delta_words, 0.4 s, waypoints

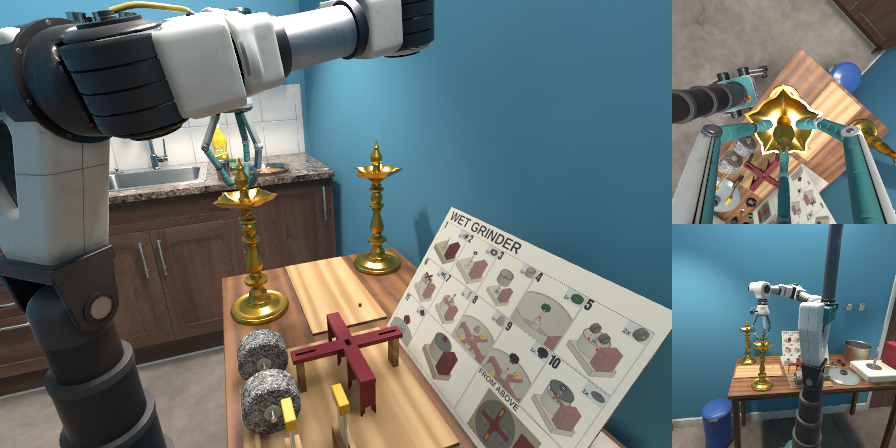R -217 176 785, 0 100 0, 89 0 45, 41, tips 0 -27 199, 23 14 200, -24 13 200. Base. Camera 509, -2 35 94, 100 5 0

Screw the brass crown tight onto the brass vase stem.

R down 1 near 1 ccw 60 close 1t500500500i500500500m500500500 B500500500
